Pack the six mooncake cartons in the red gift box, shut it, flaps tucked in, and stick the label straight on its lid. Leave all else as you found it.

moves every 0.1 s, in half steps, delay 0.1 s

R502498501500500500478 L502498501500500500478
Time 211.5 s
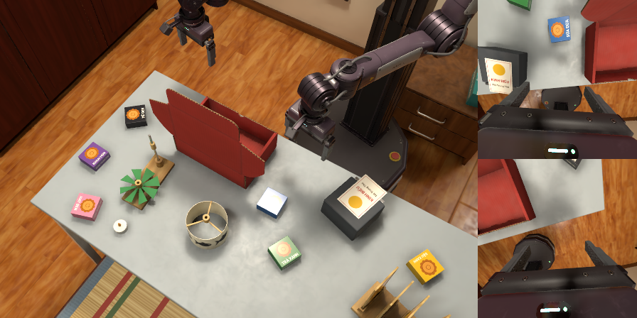C560 R466759488500600500428500569110e544708536 L541759409500600500428500569110e620706455

R513498497496500503500 L510500494496500503500
R527500491495500506500 L521502481495500506500
R551504483489500513500 L539504462489500513500
R573506474482500518500 L555506445482500518500
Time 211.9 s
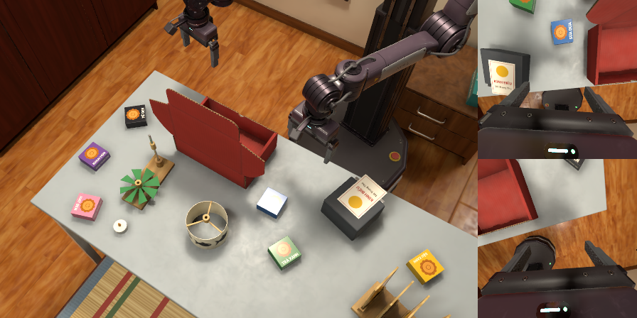C560 R470759487497600497428500569102e547709537 L544760406497600497428500569105e623707455

R587508470478500521500 L566508435478500521500
R590508469476500521500 L568506431476500521500
R588508468476500521500 L565506432476500521500
R585508469478500522500 L564508431476500521500
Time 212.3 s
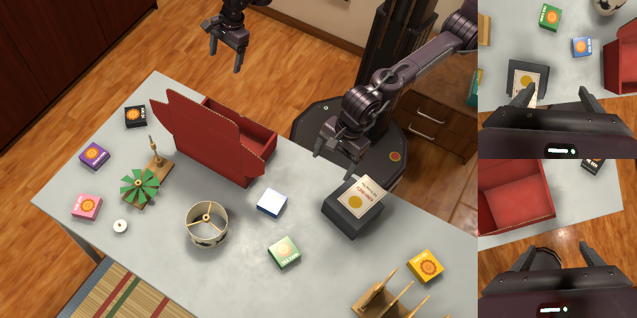C560 R489761480481596480428500569088e568710545 L558761392481596481428500569088e636710460

R585508469478500522500 L564508431478500522500
R585508469476500521500 L563506433478500522500
R587506470476500521500e560470546 L565504434476500521500
R586504472478500522500e554468539 L564504436476500521500
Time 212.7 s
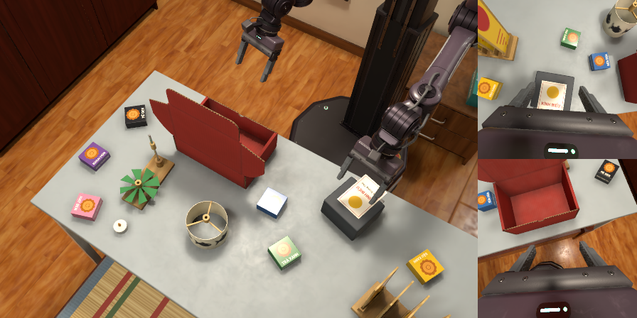C560 R510763472464585463428500569088e587703561 L574763374464585463428500569088e644710469

R572504476482498518500 L554504446479500519500
R551504483487498513500 L539502462487498513500
R527502491492500507500 L522500479492498507500
R507500499496500503500 L505498494496500503500
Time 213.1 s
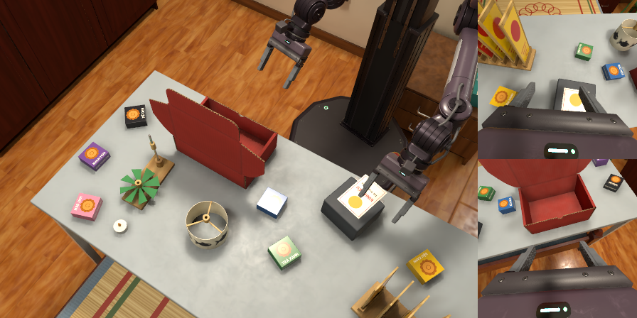C560 R522764468456577454428499569088e593699565 L583764365456577454428500569088e645710470

R499500502
hold
L501498503
hold
hold
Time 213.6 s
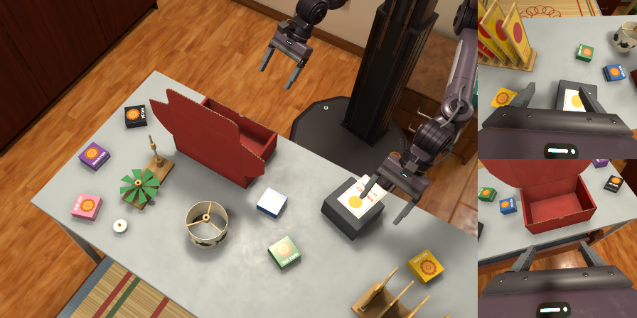C560 R522764468455576454428500569088e593698566 L583764365455576453428500569088e646710470

R501498503 L501498503
L500496504
hold
hold
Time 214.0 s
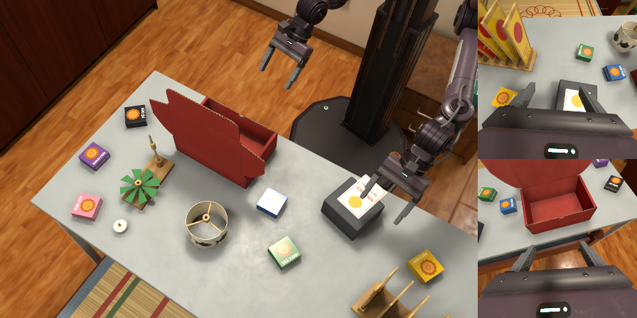C560 R522764468455576454428500569088e593698566 L583764365455576453428500569088e646710470

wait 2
Re487504509
Re477508515
R500500504 L501498503
hold
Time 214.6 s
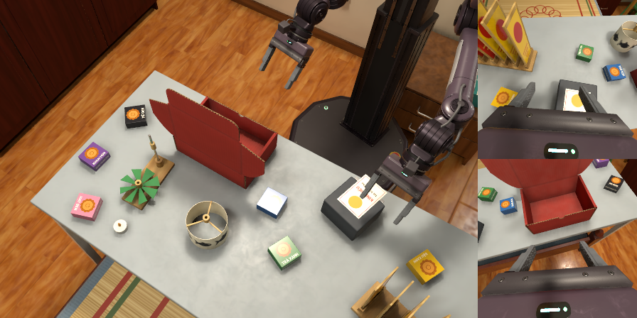C560 R522764468455576454428500569088e591699568 L583764365455576453428500569088e646710470

hold
hold
B502499500
B508493498
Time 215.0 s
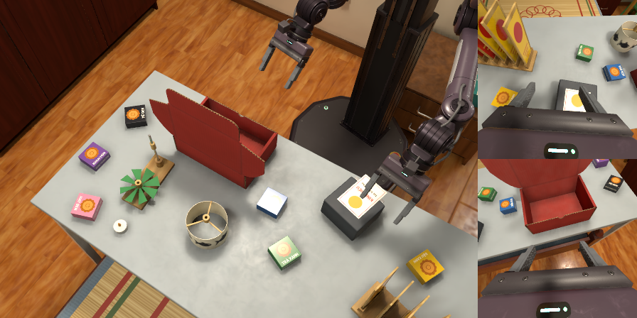C560 R522764468455576454428500569088e591699568 L583764365455576453428500569088e646710470

B518483496
B528474494
B537467492
B542463491
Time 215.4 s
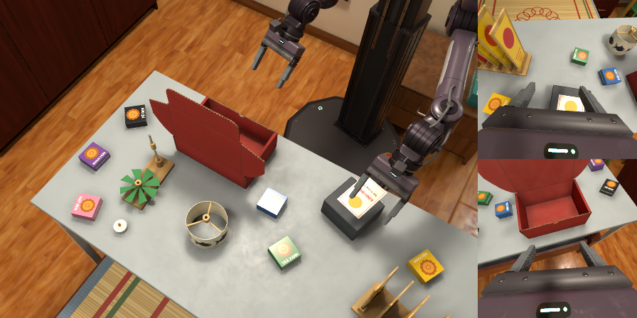C560 R513763469454576454428499570088e581699568 L573764365454576454429499570088e636710469

B544461490
B542462491
B538465492
B532471493
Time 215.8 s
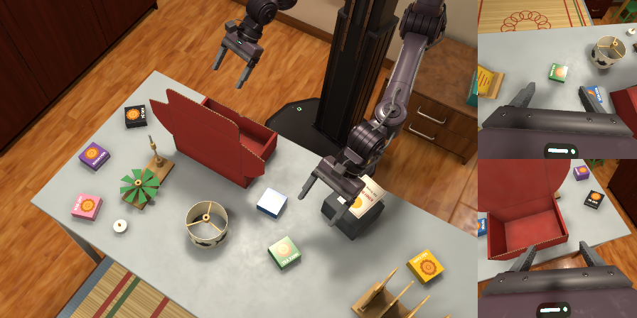C560 R484764469454577455430500572088e557699566 L541764364454577455431500572088e609710467

B524479494
R506496501 B514487497
hold
hold
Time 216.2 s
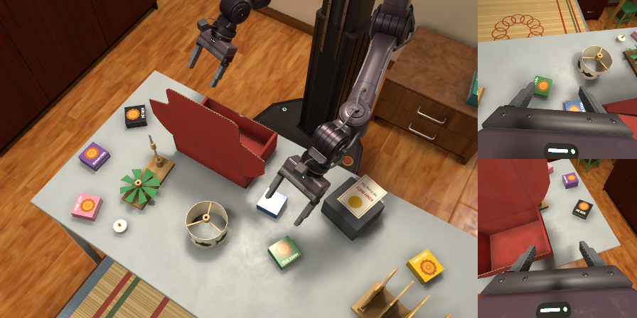C560 R468764471453577456432500573088e543699567 L523764364453577456432500573088e593710466

hold
hold
hold
hold
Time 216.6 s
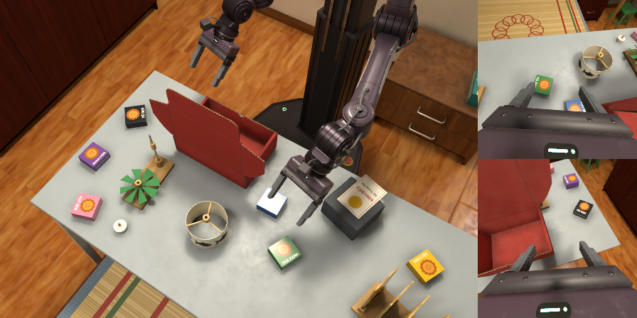C560 R471764471453576456432499573088e544699567 L525764364452576456432500573088e593710466

hold
hold
hold
L516500499502494501500
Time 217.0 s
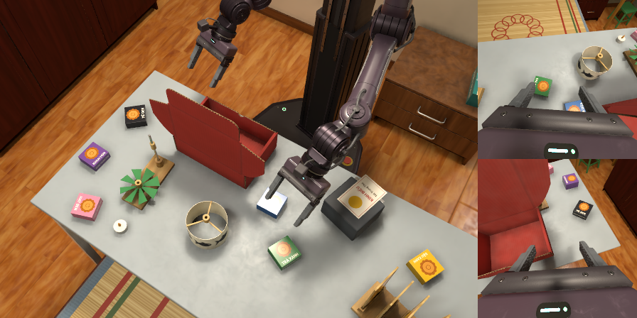C560 R469764470453576456432500573088e543699566 L524764364453576456432500573088e593710466

L532504494504486500500
L553508488508476497500
L572512482513470497500
L581514482512466499500
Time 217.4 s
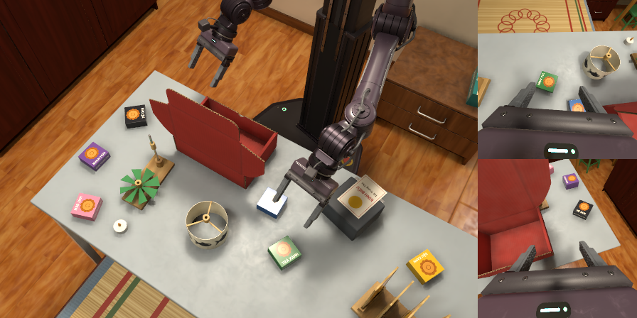C560 R469764470453576456432500573088e543699566 L533765362460579454422497563088e594710467

L582514483512464499500
L582512483514464498500
L581512480514464498500
L583514481513464497500
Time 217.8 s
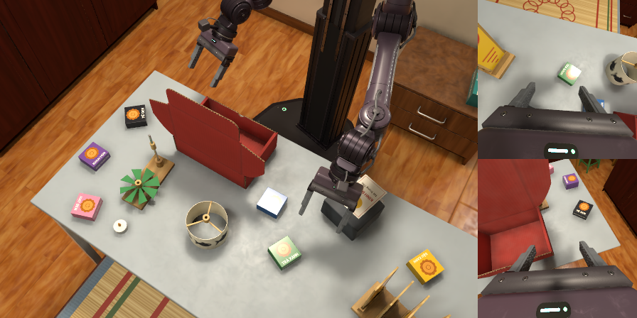C560 R470764471453576456432500573088e543699566 L549768358471583453410493543088e593710468

L582512483513464497500
L583512486513466497500
L583512486513466497500
L581512485513464497500
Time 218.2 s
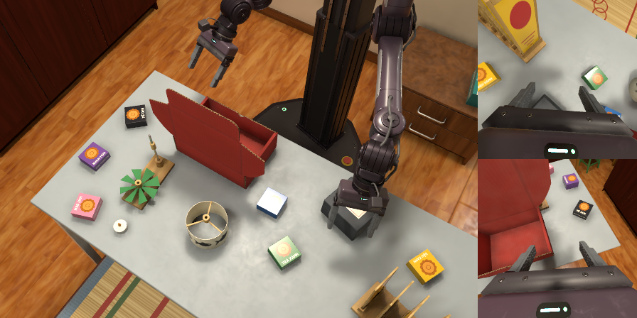C560 R469764470453576456432500573088e543699566 L568772354485588456402491516088e593710466

L582512483513464497500
L581512485513464497500
L581512487513464497500
L581512487513464497500
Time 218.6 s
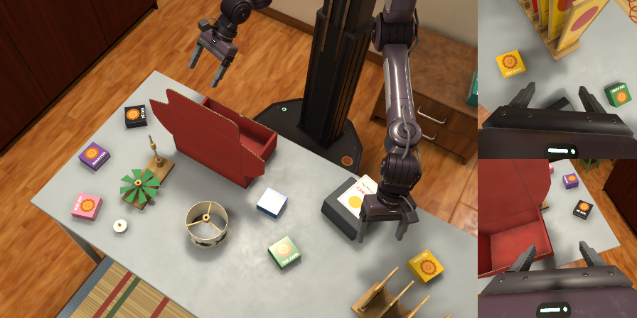C560 R470764470453576456432500573088e543699566 L586775350498593463401492488088e593710459

L581512487513464497500
L579512486513466497500
L573510488513468497500
L558506491510474498500
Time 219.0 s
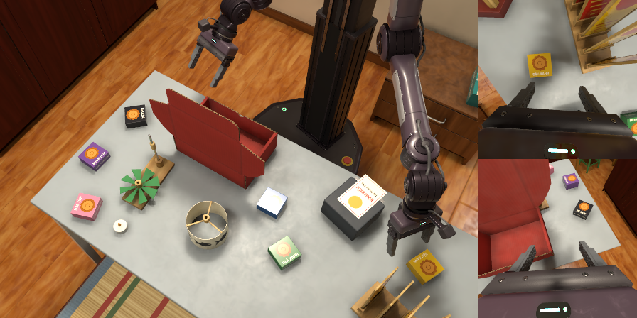C560 R470764470453576456432500573088e543699566 L604779346508596473408497461088e595709450

L539502497507482499500
L518500500
hold
hold
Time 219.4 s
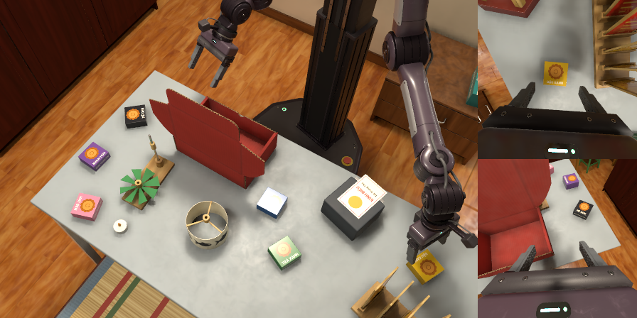C560 R470764470453576456432499573088e543699567 L613780344512597480415500448088e597707443

hold
hold
hold
L504508500
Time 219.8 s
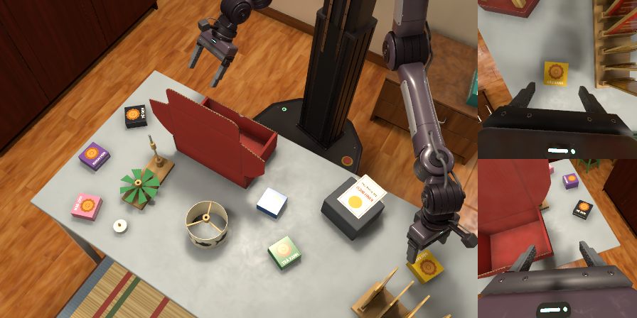C560 R470764470453576456432500573088e543699567 L613780344512597480415500448088e597707443

L508518497
L511532492
L513544488
L513550488
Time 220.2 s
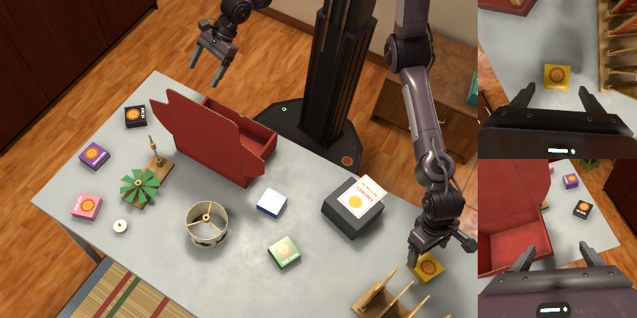C560 R470764470453576456432500573088e543699566 L615786343512597480415500448088e597706441

L512550490
L509544491
L505534494
L504522497
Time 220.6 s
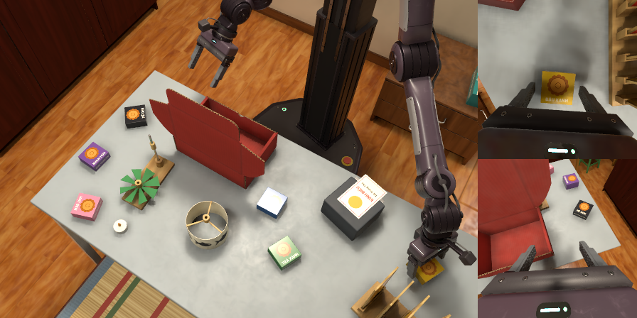C560 R470764470453576456432500573088e543699566 L617797340512597480415500448088e598703432

L503510499
L500502500
hold
hold
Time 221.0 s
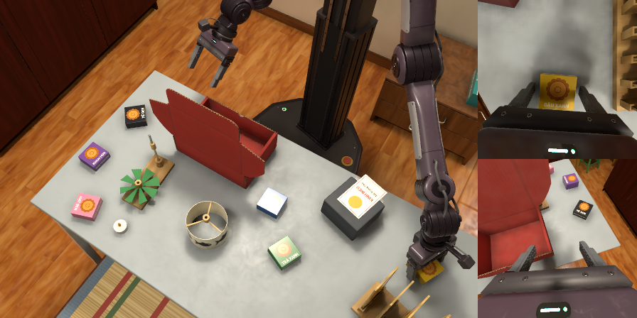C560 R470764470453576456432500573088e543699567 L617800339512597480415500448088e598701428

L501498503500500500468
hold
hold
hold
L500496504
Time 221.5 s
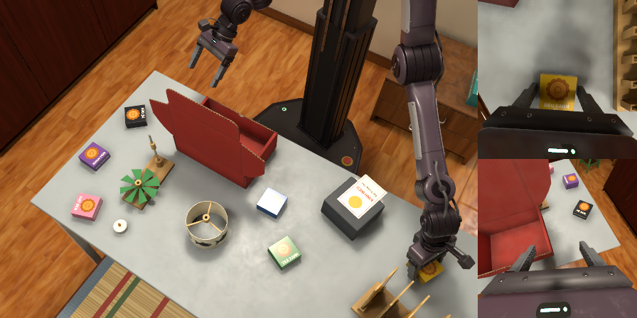C560 R470764470453576456432499573088e543699567 L618800339512597480415500448073e598701428

hold
R499500502 L501494503
R493500501501502498500 L499482502
R487502500502504496500 L497466505500500500491
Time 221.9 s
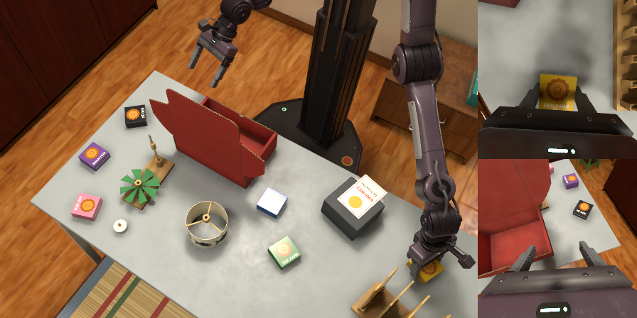C560 R469764470453577456432500573088e543699566 L618799339512597480415500448064e598701428

R480506499503506495500 L494444508
R473508500503510495500 L487430516498502499500
R470508498503510495500 L471432530497508501500
R470510496502510492500 L453444544497514501500
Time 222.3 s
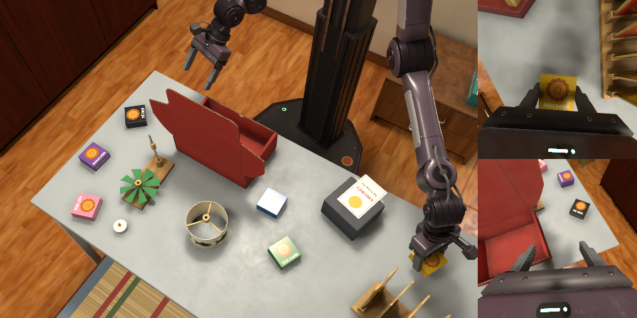C560 R464765469453579461436500577088e542701562 L615787341512597479414500449063e597705437

R470510498503510490500 L438454556498518499500
R470508498504510493500 L429462565498522499500
R470508498504510493500 L427466569497522501500
R470508496504510493500e465516476 L428468571497522501500
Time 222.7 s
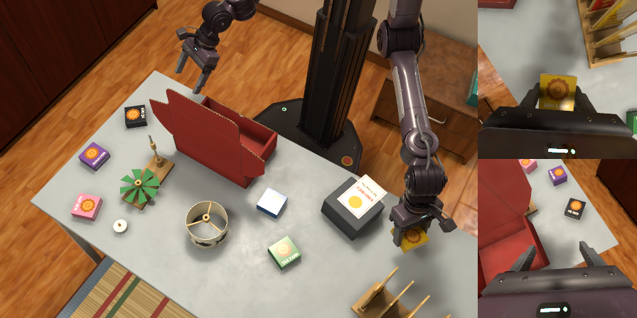C560 R457768468456583467443503582088e537705553 L600776356508596475407499464063e595710459

R469508495504510493500e454516484 L429468574497522501500
R470510498504510493500e461514480 L431470575497522501500
R470508496504510493500 L430470577497522501500
R470508496504510493500 L431470575497522501500
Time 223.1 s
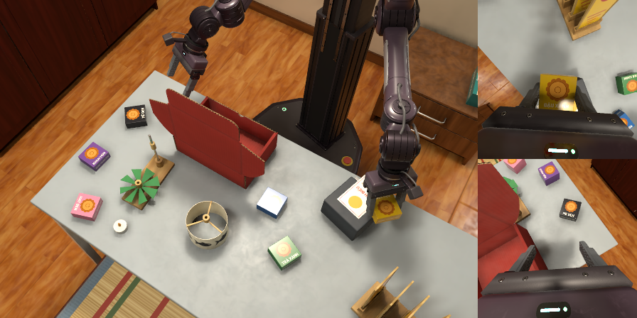C560 R451770467458586472449503586088e530707550 L586770370504596472402498478063e596709472

R469508495504510493500 L432470573496522500500
R470508496504510493500 L430474572496522500500
R470508496504510493500 L423482564497522501500
R470508496504510493500 L416492556497522501500
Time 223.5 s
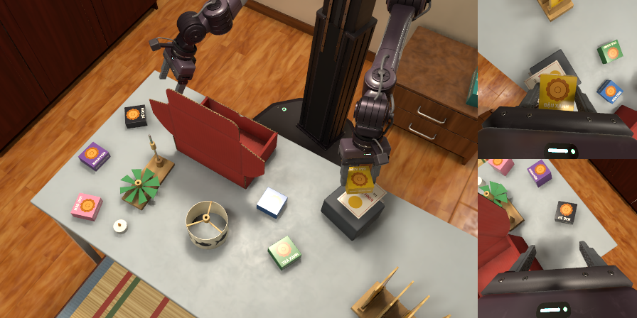C560 R444772466461589478456503590088e524709543 L570764386500595469400498495063e605705485

R471508495504510493500 L410502551497522501500
R471508495504510493500 L406510545497524501500
R470508496504512493500 L402512543497522501500
R470508496504510493500 L402512543497522501500
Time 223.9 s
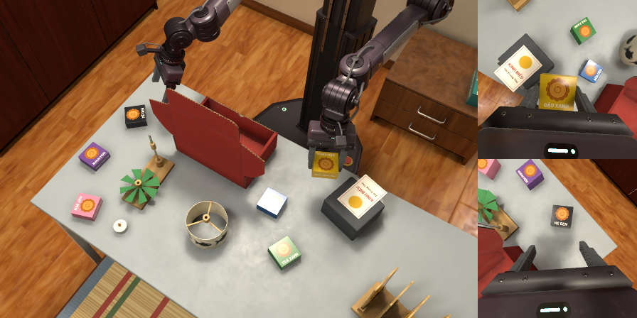C560 R437774464464592483464503593088e518710536 L550766396494594467401498513063e617703479

R470508496504510493500 L404512544497522501500
R470506496504510493500 L404510544497522501500e481510430
R470506496502510492500 L404510544497522501500e468512435
R470508496502510492500 L405510542497522501500e452516449
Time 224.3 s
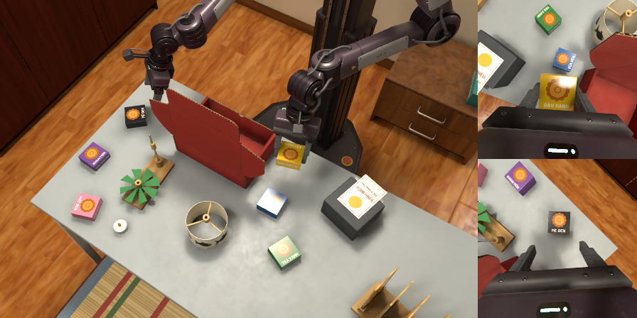C560 R430776463468594489471502596088e511709530 L528768405489594466404499529063e616704462

R470508496504510493500 L402510543497522501500
R470506496504510493500 L404510544497522501500
R472506497504510493500 L406510545497522501500
R474506498504510493500 L410508542497522501500
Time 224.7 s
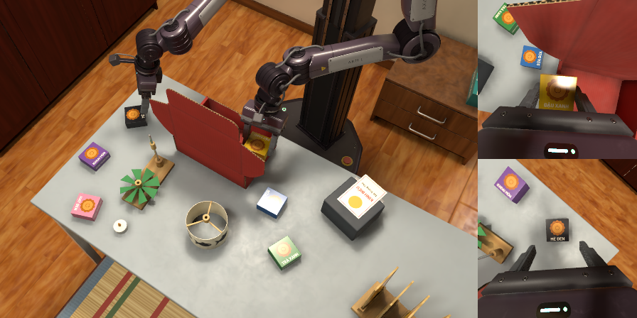C560 R424779461474596493479501598088e503707523 L507772414483593467410499544063e604708452

R479504498503508495500 L430504532497518501500
R487502498 L455502522497512501500
R496500500500502500500 L480500512
R502498501
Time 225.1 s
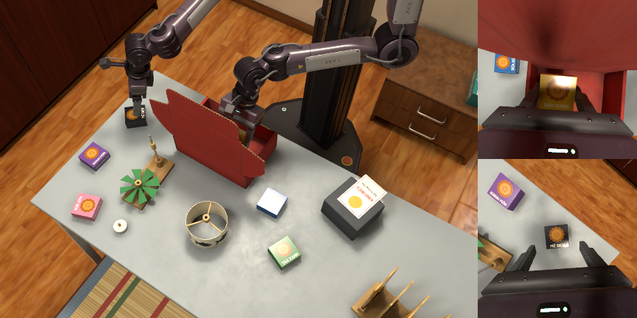C560 R419780461477597496484500599088e497704518 L493773420479592467416501554063e593709449

hold
L502500501
hold
L500500500
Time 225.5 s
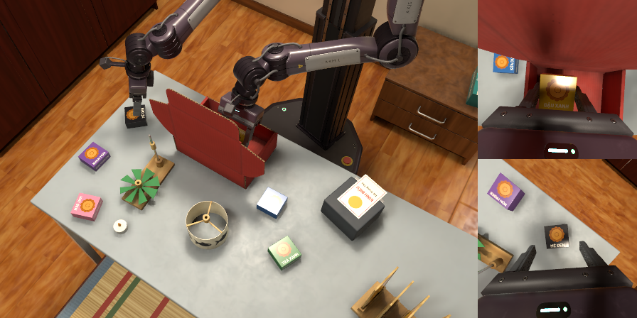C560 R419780461476597496484500599088e497704518 L493773420479592467416500554063e592709449

R499508502 L499510497503500499500
R499520502 L496526494508500497500
R497536501 L496548487513500493500
R494548499 L493564483514500489500
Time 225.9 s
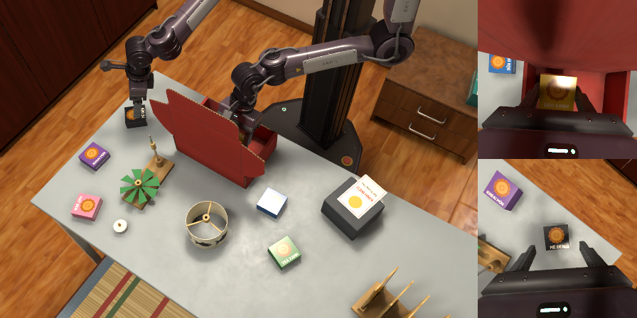C560 R419783461476597496484500599088e497704517 L492778419481594471416500554063e590710452

R492554498 L491570487513500491500
R490550497500498500500 L495566493510500494500
R491542500 L499554497505500498500
R493532501 L503542499
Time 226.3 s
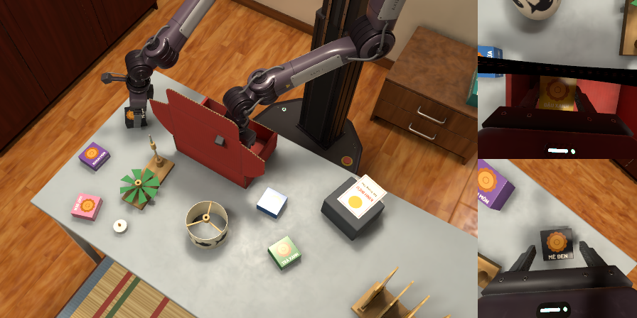C560 R416795460477597497483499599088e491701513 L490793416487597480416500554063e579710455

R497520501 L504526500
R499510502 L504512502500500500500
L501504503
L502500501
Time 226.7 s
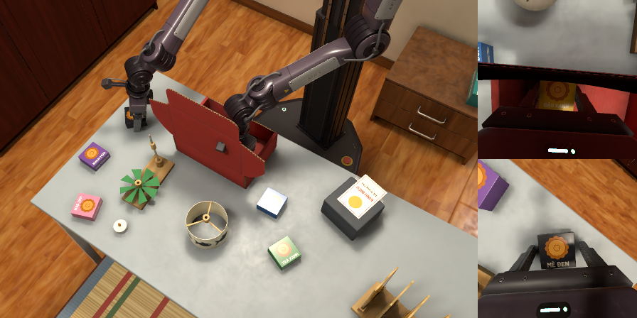C560 R415800460477597496483500599088e486697511 L491799416487597480416500554063e576709456

hold
R504496502500500500468 L502498501500500500514
L502498501
hold
hold
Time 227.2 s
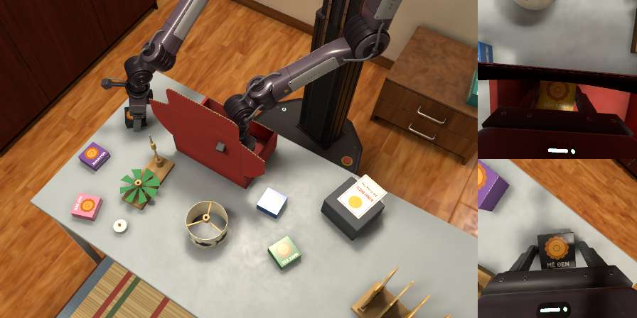C560 R415800460477597496483500599088e485697511 L491799416487597480416500554070e576709456

hold
hold
hold
hold
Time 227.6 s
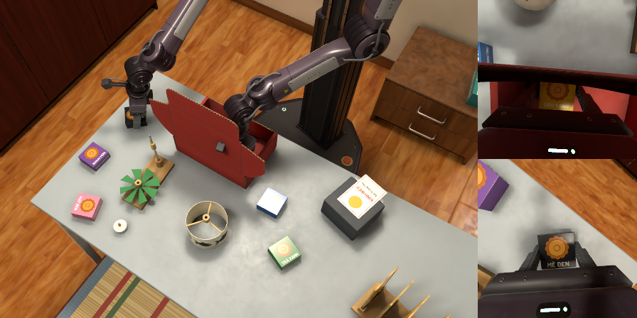C560 R415800460477597496483500599064e485697511 L491799416487597480416500554077e576709456

R501496503500500500491 L502496501
R502488501 L502484501
R504474502 L504468502
R507456504 L504444504496500503500
R510444503 L509424509491500504511
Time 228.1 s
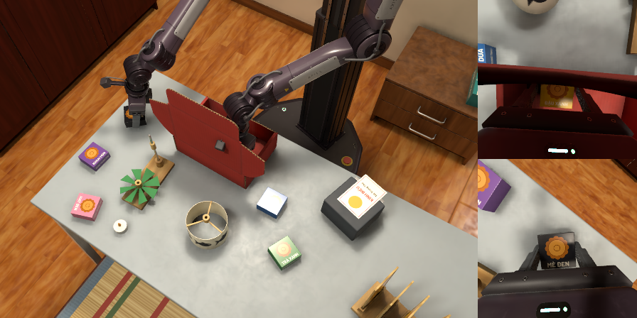C560 R415798460477597496483500599064e487699511 L490795416487597480416500554077e578709456

R517442502499498502500 L517414511485500508500
R524448501499494502500 L524418510483502512500
R541458498499486502500 L541438494489506508500
R556466495498480504500 L558460473495508502500
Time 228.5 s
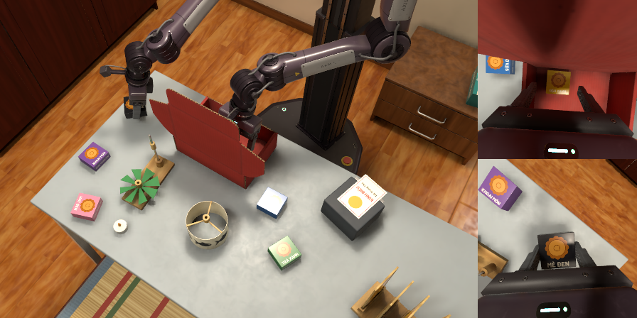C560 R418786460476597495481500598064e496703516 L494778418481594471416500555089e590710453

R567472496498478504500 L572478455498510499500
R570474495498476504500 L580488448501512498500
R569476497498474504500 L584490444504514497500
R569476497496474504500 L582490445504514496500
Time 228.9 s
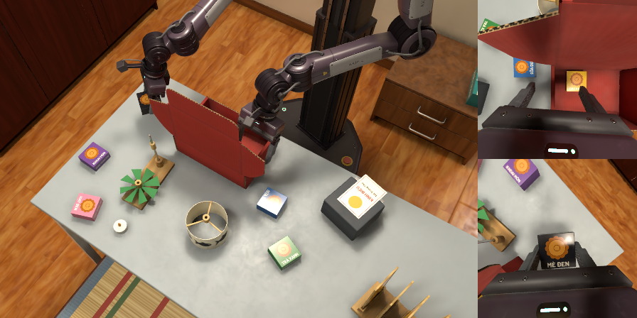C560 R432779459475596490465501594064e507708525 L508772409478593471421500561088e604708457

R569474497496476504500 L582492445503512495500
R569476497498476504500 L579492441502512496500e490500538
R568478494498474504500 L566498435502514496500
R570482490498474504500 L551506429504514496500
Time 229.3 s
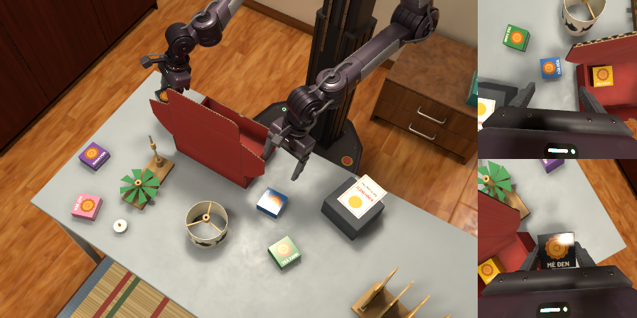C560 R447774458474595483448501585064e516710535 L526770396478595476428501569088e606708469

R571488484496476503500 L527514420504512496500
R568492480496476503500 L506520411502512496500
R567498473497474505500 L499522408502512496500
R565504468497474505500 L498522407504512496500
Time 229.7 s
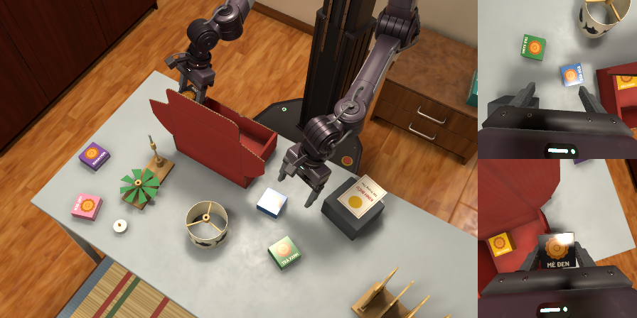C560 R465771453476594475430501571064e522709543 L533774376478596482436500577088e592710457

R563508464496476503500 L495520408504512496500
R558510464496478503500 L492516413502512496500
R545508473496482503500 L493510434501510498500
R529504483497488501500 L495504457501506498500
